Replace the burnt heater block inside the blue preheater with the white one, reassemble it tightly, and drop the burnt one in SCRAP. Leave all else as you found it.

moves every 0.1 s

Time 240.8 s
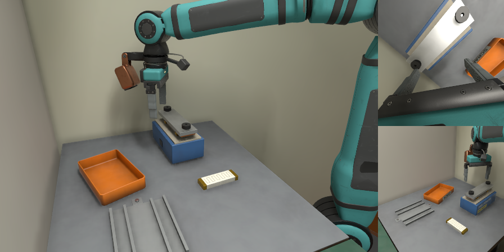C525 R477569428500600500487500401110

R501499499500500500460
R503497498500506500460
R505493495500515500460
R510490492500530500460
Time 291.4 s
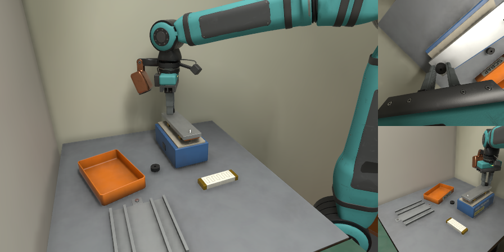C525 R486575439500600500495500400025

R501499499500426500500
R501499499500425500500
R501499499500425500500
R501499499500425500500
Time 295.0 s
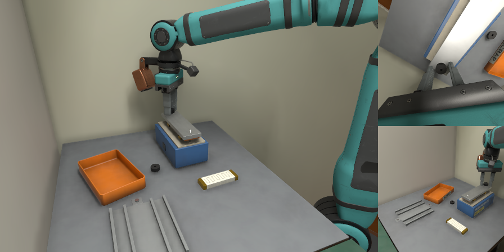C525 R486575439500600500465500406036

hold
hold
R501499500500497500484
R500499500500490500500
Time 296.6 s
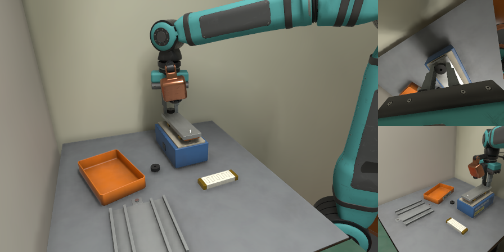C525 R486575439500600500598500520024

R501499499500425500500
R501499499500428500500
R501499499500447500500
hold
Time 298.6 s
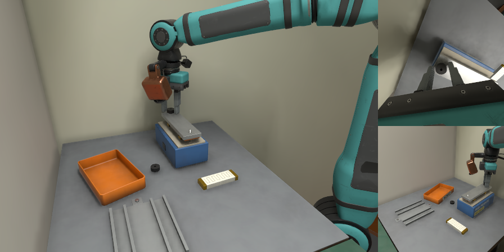C525 R486575439500600500590500457035

R501499500500576501500
R501499500500575501500
R501499499500575501500
R501499499500575500500
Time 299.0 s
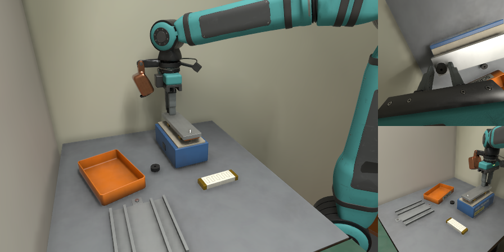C525 R486575439500600500520500402035

R501499499500572500500
R501499499500553500500
hold
hold
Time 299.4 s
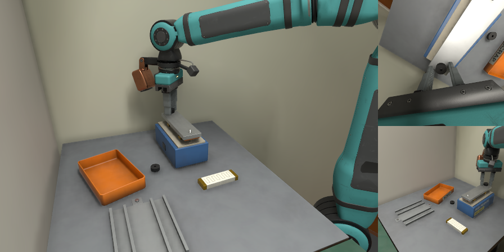C525 R486575439500600500466500406035

hold
hold
hold
R500499500500497500485
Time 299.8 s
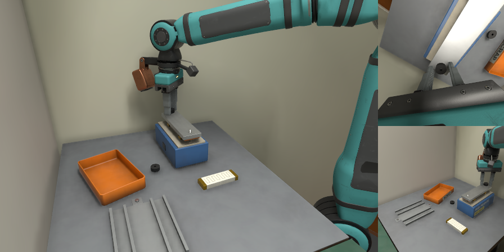C525 R486575439500600500464500407033

R500499500500491500500
R500499500500472500500
R500499500500452500500
R500499500500436500495
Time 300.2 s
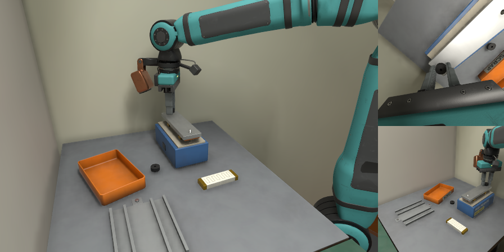C525 R486575439500600500495500400025

R501499500500428500500
R501499500500425500500
R501499500500424500500
R501499500500424500500
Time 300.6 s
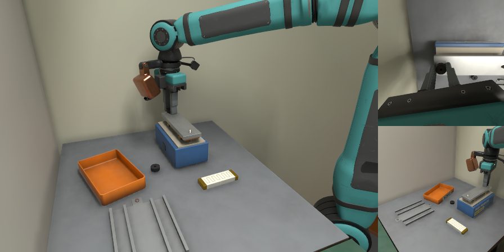C525 R486575439500600500568500427025

R501499500500424500500
R501499500500424500500
R501499500500425500500
R501499500500425500500
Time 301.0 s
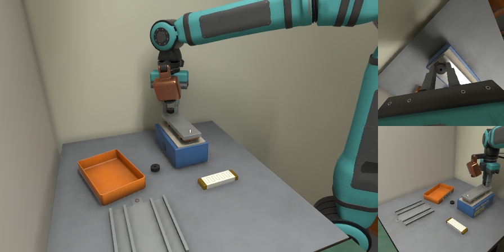C525 R486575438500600500599500490025

R501499500500425500500
R501499500500424500500
R501499500500428500500
R501499500500447500500
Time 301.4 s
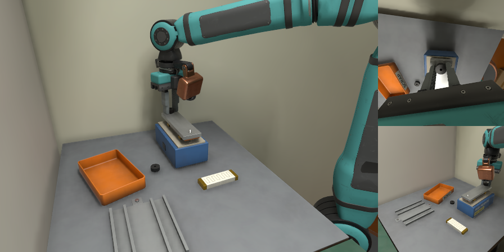C525 R486575439500600500576500565025

hold
R501499500500487500500
hold
hold
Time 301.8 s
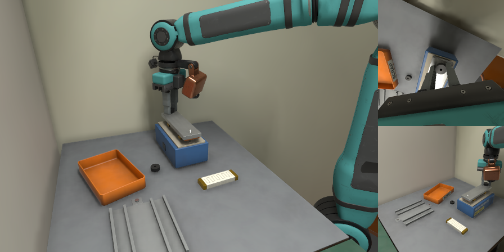C525 R486575439500600500556500583025

hold
R500499500500503500511
R500499500500509500500
R500499500500528500500
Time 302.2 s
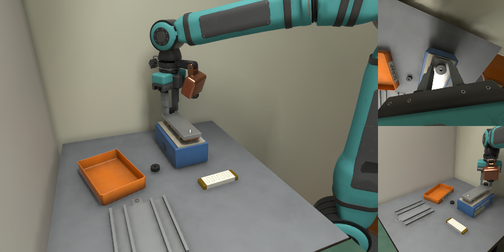C525 R486575439500600500560500580036

R501499500500549500500
R501499500500565500500
R501499500500572500500
R501499499500574500500
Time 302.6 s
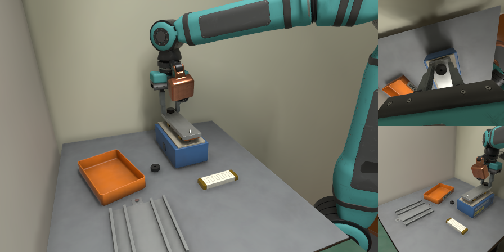C525 R486575439500600500596500526036

R501498499500575500500
R501498499500575501500
R501498500500575501500
R501499500500575501500
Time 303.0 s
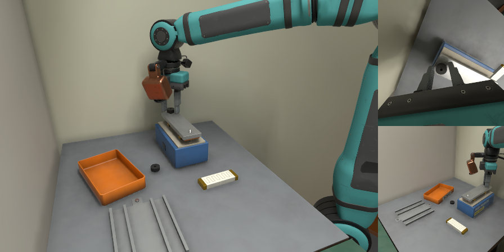C525 R486575439500600500585500448036

R501499500500576500500
R501499499500576500500
R501499499500576500500
R501499499500575500500
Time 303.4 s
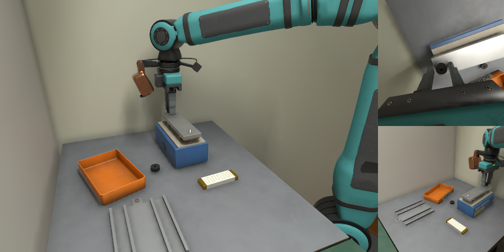C525 R486575439500600500520500402036

R501499499500571500500
R500499500500553500500
hold
hold
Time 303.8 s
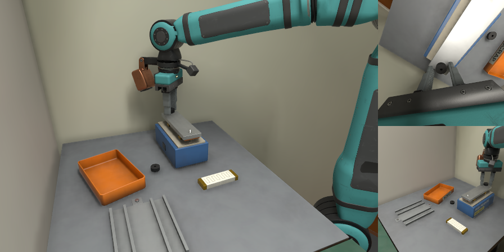C525 R486575439500600500466500406036

R501499499
hold
hold
R501499499500497500484
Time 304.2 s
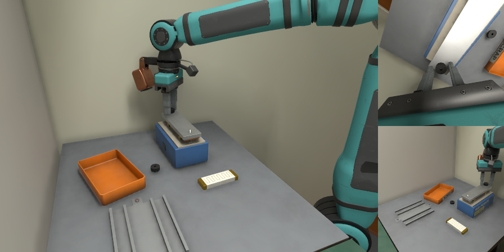C525 R486575439500600500464500407035

R502499499500491500500
R502498499500472500500
R502498499500452500500
R502498499500436500500
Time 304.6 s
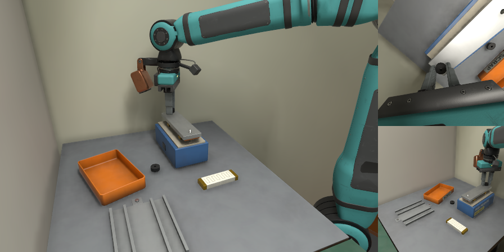C525 R486575439500600500495500400025

R502498499500428500500
R502498499500425500500
R502497499500424500500
R502497499500424500500
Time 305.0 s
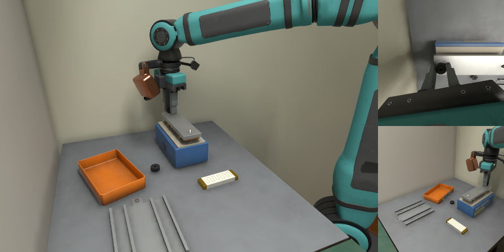C525 R486575438500600500568500427025

R502497499500424500500
R502497499500424500500
R502497500500424500500
R502496500500424500500
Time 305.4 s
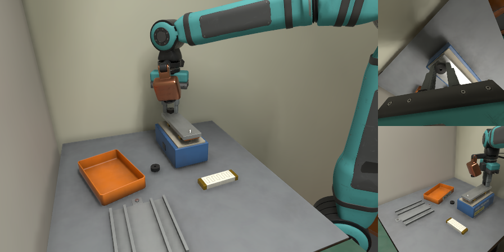C525 R486575438500600500600500500025

R502496500500424500500
R502496500500424500500
R502496500500428500500
R501496500500447500500
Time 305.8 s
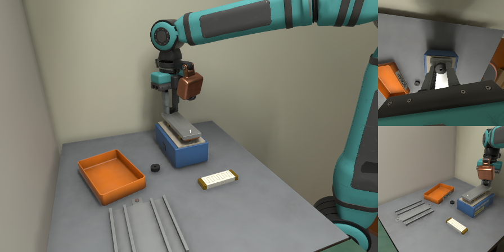C525 R486575438500600500570500572025

hold
hold
hold
hold
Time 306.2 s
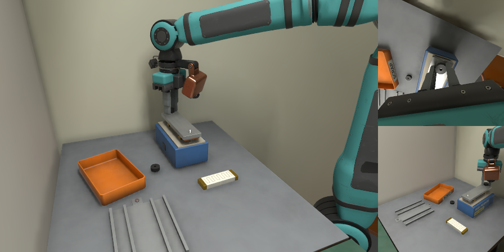C525 R486575438500600500556500583025

hold
R501496500501502500511
R500496500501508500500
R500496500500528500500
R500499500500548500500
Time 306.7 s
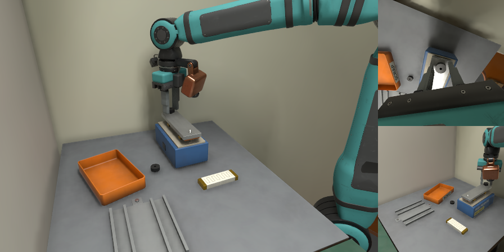C525 R486574439500600500563500578036

R500501500500564500500
R501500499500572500500
R501500499500574500500
R501500499500575501500
